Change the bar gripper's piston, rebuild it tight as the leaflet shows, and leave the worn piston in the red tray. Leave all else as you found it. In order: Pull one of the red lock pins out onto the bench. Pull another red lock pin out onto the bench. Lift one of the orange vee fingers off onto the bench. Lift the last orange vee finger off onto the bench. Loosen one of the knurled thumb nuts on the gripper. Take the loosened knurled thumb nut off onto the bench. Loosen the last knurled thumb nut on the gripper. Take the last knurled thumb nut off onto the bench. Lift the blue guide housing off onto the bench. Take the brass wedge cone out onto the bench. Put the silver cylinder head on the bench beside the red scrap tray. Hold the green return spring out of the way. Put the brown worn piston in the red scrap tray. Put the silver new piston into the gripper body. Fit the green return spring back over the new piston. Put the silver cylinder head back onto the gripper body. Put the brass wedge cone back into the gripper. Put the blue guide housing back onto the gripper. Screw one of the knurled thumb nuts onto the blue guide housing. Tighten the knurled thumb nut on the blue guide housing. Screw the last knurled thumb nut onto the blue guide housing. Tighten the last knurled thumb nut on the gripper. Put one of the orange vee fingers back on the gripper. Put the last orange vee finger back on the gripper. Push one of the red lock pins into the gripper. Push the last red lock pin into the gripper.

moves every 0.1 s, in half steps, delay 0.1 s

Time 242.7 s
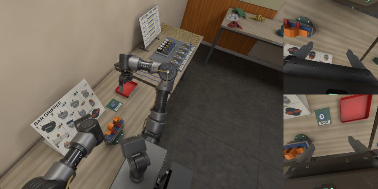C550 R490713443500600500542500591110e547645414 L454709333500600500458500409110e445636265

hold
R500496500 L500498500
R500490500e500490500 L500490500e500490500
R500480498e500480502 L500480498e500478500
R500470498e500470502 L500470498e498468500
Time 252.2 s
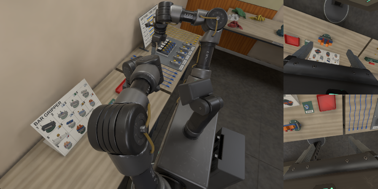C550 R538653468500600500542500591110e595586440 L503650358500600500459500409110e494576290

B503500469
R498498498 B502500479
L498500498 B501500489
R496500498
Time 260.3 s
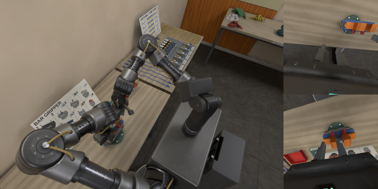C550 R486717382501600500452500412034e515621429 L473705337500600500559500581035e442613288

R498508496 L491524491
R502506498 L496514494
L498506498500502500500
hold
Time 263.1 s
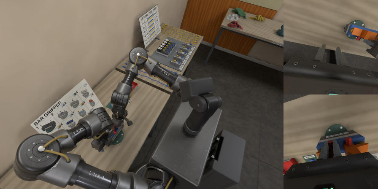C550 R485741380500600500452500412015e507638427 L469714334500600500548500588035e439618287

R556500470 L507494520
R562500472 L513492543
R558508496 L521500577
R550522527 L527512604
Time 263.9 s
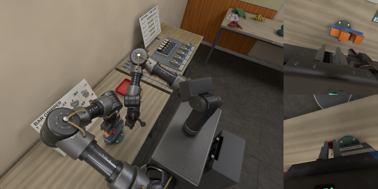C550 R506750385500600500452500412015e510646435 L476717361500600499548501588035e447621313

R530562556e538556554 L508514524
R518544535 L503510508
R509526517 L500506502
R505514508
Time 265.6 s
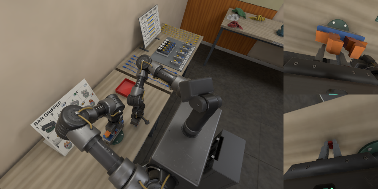C550 R513770399500600500452500412015e521667450 L478736368500600500547500588035e448637325

L500512500
L500504500
R500500498
R500500498500500500519 L500500500500500500477
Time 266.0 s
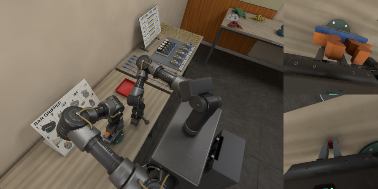C550 R513770400500600500452500412015e521667450 L478740368500600500547500588035e447640326

L500500500
hold
hold
hold
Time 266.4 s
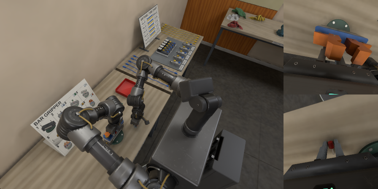C550 R513770399500600500452500412023e521667450 L478741368500600500547500588025e448640326

hold
hold
L500500500500500500495
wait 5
R500480500 L517500491
R500456500500504500500 L533500482
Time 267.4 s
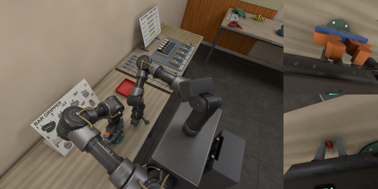C550 R513770399500600500452500412034e521667450 L478741368500600500547500588015e447640326

R498426498500520502500 L548500475
R494402496500540500505 L554498468e509498511
R481388491500566500500 L544500465e507496508
R471384486500588500510 L526506462e498500498
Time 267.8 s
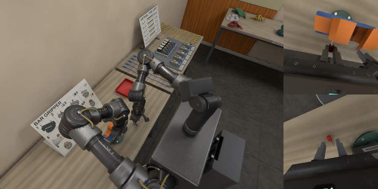C550 R513756399499600500440500420034e521654450 L487741363500600500547500588015e449640328

R454388479500598498500 L503524452e481516483
R440398472498602498504 L480544441e466534468
R423410465498604498500 L465562430e457552457
R413426460500600498500 L461572430e457562451
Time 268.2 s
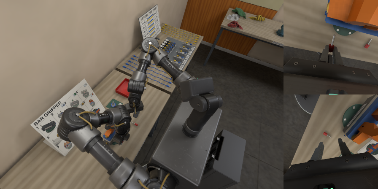C550 R504732395499600500403499478048e522633445 L489746353500600500547500588015e446643325

R407446456500590500500 L464572436e463562452
R411468458500572500500 L468564446
R434488470500540500500 L480546465
R457500481500514500500 L489532481
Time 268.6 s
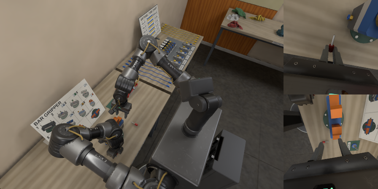C550 R485720386500600500409500541048e516625434 L481760340500600500547500588015e438656315

R477504491 L495518492
R492506497 L498510496
R498504498500500502500
hold
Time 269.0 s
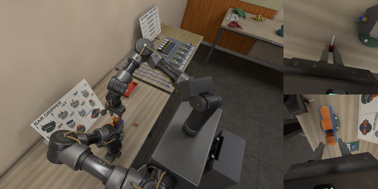C550 R479720384500600500412500547048e512627429 L480765337500600500547500588015e436661312

R500500500 L500500500
hold
hold
hold
R500518500 L502506500
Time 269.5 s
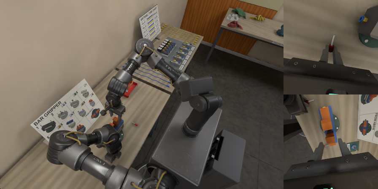C550 R478721384500600500412500547048e512627429 L479765337500600500547500588015e436661312

R500536500 L502514500
R500550500 L500518500
R500554500e488534499 L500516500
R502550500e490530499 L500512500500502500500
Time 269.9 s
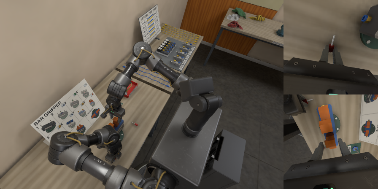C550 R478727384500600500412500547048e510632429 L480768337500600500547500588015e436663312

R502536500 L500508500
R502524500 L500506500
R500514500
R500508500 L500502500
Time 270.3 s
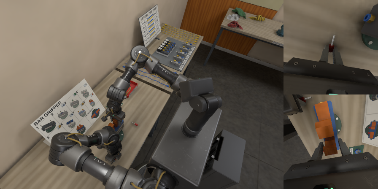C550 R479736384500600500412500547048e508637429 L480770337500600500548500588015e436665312

R500502500 L500500498
L502500498
R500498500500500500474 L502500500500500500519
R500500500 L500500500
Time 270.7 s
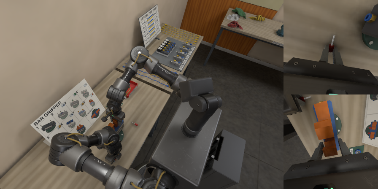C550 R478736384500600500412500547048e508638429 L480770337500600500548500588015e436666312

hold
hold
hold
hold
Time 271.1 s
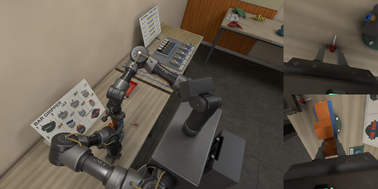C550 R478736384500600500412500547030e508638429 L480770337500600500548500588034e436666312

R500482500 L500486500
R500462500 L500466500500502500500
R502448500 L500440506500512500500
R504444504 L499420512500528500504e502420500
R514456525 L495408522500556500500e510406503
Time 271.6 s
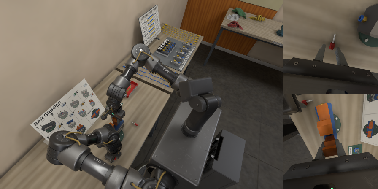C550 R478730384500600500412500547030e510634429 L479763337500600500551500586034e436659311

R525476548 L494404534500578500508e514404501
R539504574 L491406547500588500500e520410501
R548528591 L490410555500590500504e524420502
R550550593 L488412561500592500500e528422504
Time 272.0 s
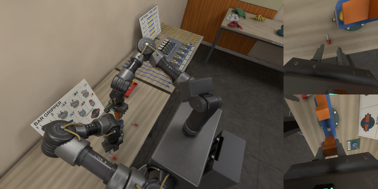C550 R483725393499600500412499547030e517630438 L478743344500600501587500550042e439640312

R546566583 L486418565500592500500
R541584569 L485424569500592500500
R532594556e525566542 L483432571500584500500
R521594539500502500500e510566523 L484450567500562500500
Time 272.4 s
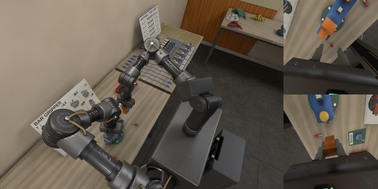C550 R493739411500600500412500547030e527640452 L475725358500600500599500484046e445625313

R512586523e501562512 L486472559500538500503
R507564512 L491494541500518500500
R504544506 L495510522
R500522500 L499514508
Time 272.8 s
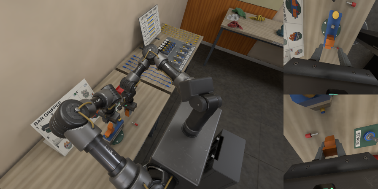C550 R497757417500600500412500548030e528653456 L472718371500600500588500453049e451620319

R500512498 L500510502
hold
hold
hold
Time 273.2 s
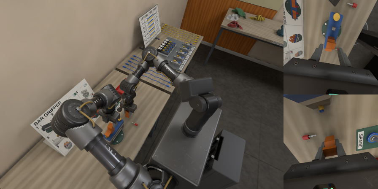C550 R497761417500600500412500548030e528656456 L472721372500600500588500453049e451622321

R500506498 L500518498
R500512498 L498536498
R500516500 L500550498
R500516500 L500552500
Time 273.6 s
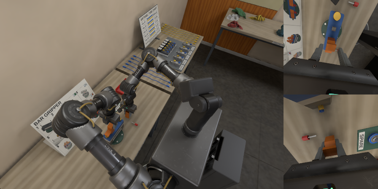C550 R497763417500600500412500548030e527657456 L472726372500600500588500453049e450625321

R500512500 L500550500
R500506500 L500540500
R500504500 L500524500
R500504498 L502514498
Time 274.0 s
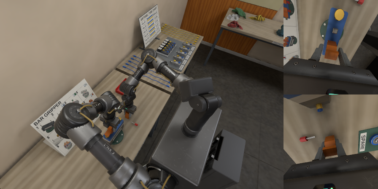C550 R496765417500600500412500548030e527659456 L472735372500600500588500453049e449632324

hold
L500502500
hold
R502502500500500500518 L500500500500500500473
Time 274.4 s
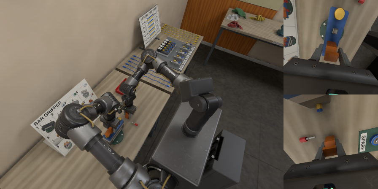C550 R496766417500600500412500548030e527660456 L472737372500600500588500453049e449634325

hold
hold
hold
hold
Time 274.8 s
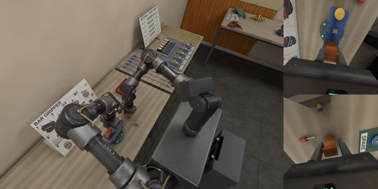C550 R497766417500600500412500548048e527660456 L472737372500600500588500453030e449634325

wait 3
R500486500 L500480500
R500468500 L500460500
R500452500 L500448500e509456487
R502444500 L498450496
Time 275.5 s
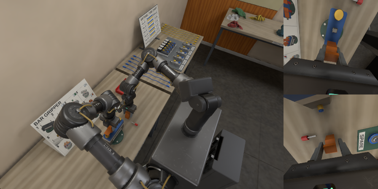C550 R496763417500600500412500548048e527658456 L472733372500600500588500453030e449631324

R502442498e508452501 L483466479
R498440496500504500497e508450499 L463484458
R487434483500528500500e499450490 L440504436
R480432465500554498500e487454479 L425522421
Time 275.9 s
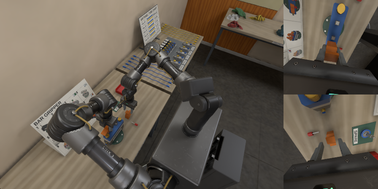C550 R497750417499600500413499549048e529648457 L468725368500600500588500453030e448625317

R473436450500574498496e474458468 L420540417
R468442438500584498491 L424556419
R465454432500588500500 L435574428
R463466432500584500500 L446586441
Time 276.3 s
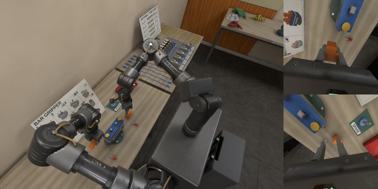C550 R490735405500600500454500589036e524639450 L450736349501600500588500453030e438630301

R468482440500566500500 L459594459e470584470
R473496450500546500500 L472594472e474588476
R482510469498522500500 L487572485e483576483
R493516486 L496548494500502502500e489556489
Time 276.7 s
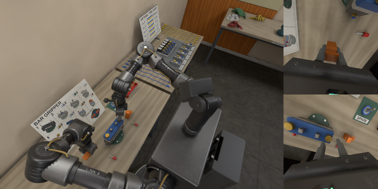C550 R484733393500600500496500600036e516638440 L442756340501600500588499453030e431646293

R500514498 L500524500e496532496
R504510500 L502512502
R502504500 L502504502
hold
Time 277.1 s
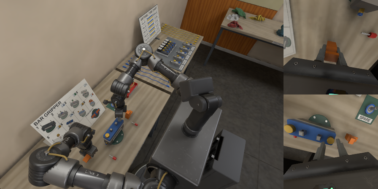C550 R483735393500600500497500600036e514640439 L442761340500600500588500452030e430655292

hold
hold
hold
hold
R502500502
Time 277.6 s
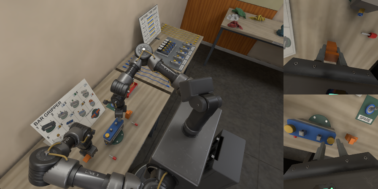C550 R483735393500600500496500600036e514641439 L442761340500600500588500452030e430655292

L502498502
R502500500
hold
hold
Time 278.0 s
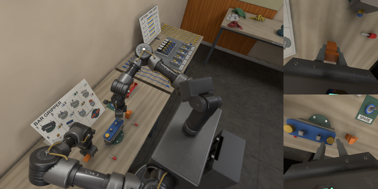C550 R483735393500600500496500600036e514641439 L442761340500600500588500452030e430655293

hold
R500516500 L500512498
R500532500 L500526498
R500530500 L500524500
R500518500 L498514500
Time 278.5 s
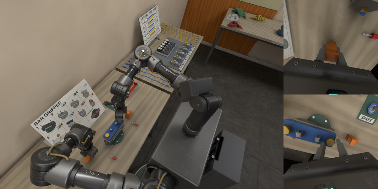C550 R483740393500600500496500600036e513643439 L442765340500600500588500452030e430657293

R500508500 L500504500
hold
hold
R500500500500500500464 L500500500500500500518
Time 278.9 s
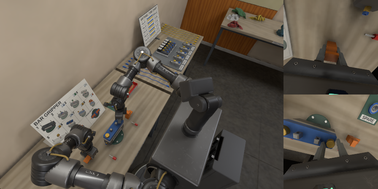C550 R483741393500600500496500600036e513645439 L442766340500600500588500452030e430659293

R500500500
hold
hold
hold
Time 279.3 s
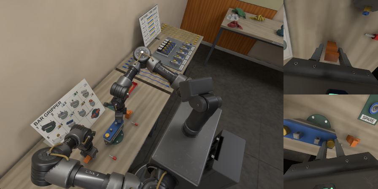C550 R483741393500600499496501600025e513645439 L442766340500600500588500452048e430659293

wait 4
R502500502502452500500e497486492 L502482500
R502500502502402500500 L502464500
R502500502500380500500 L500450500
R502500502500378500500e497478488 L500448500
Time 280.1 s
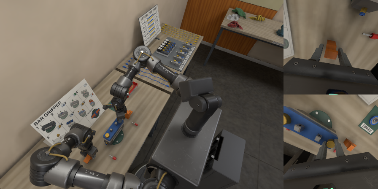C550 R483741393500600499463500593025e513643438 L442762340500600500588500452048e430656292

R502500502502378500500 L500452502
R502500502500378500500 L500460502
R502500502500376502500 L500472500
R502500502500378502500e499478488 L500484500
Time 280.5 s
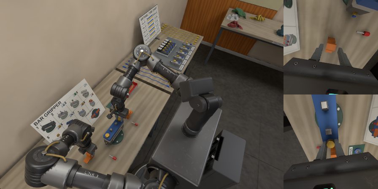C550 R483741393500600500404500528025e512640436 L442752340500600500588500452048e430649291

R502500502500378502500 L502492502
R502500502502378502500
R502500502502378502500e497478484
R502500502500378500500 L500500500
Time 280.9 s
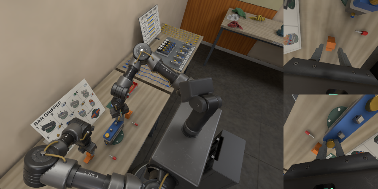C550 R483741393500600500418500443025e512636434 L442750340500600500588500452048e430647290

R502500502500378500500
R502500502500378500500e499480486
R502500500500378500500
R502500500500378500500e500496498
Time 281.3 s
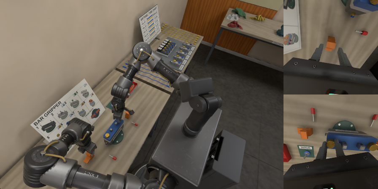C550 R483741393500600500482500402025e511632431 L442750340500600500588500452048e430647290

R502500500500378500500
R502500500500378500500
R502500500500380500500e500500502
R502500500500378500500
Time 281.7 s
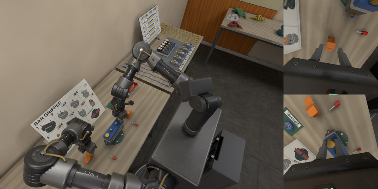C550 R483741393500600500574500432025e511630429 L442750340500600500588500452048e430647290

R502500500500378500500
R502500500500378500500e502504506
R502500500500378500500
R502500500500384500500
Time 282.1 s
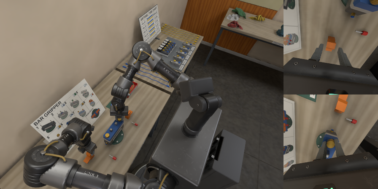C550 R483741393500600500600500505025e511630430 L442750340500600500588500452048e430647290

R502500500500412500500
R502500500500450500510
R502500500500484500509
R502500500500514500500
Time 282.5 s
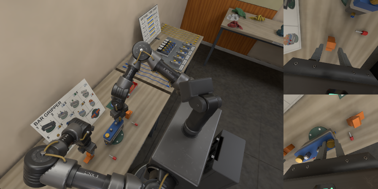C550 R483741393500600500570500572025e511629429 L442750340500600500588500452048e430647290

R500498500500558500500
R498498500500598500500
R498500500500616500500
R500502500500622500500e503518518
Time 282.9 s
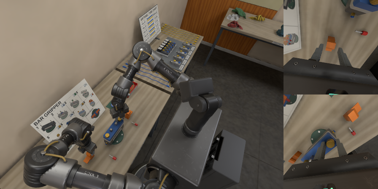C550 R483741393500600500591500541034e511631430 L442750340500600500588500452048e430647290

R500500500500620502500
R502500500500622500500
R502500500500620500500e503516514
R500500500500620500500
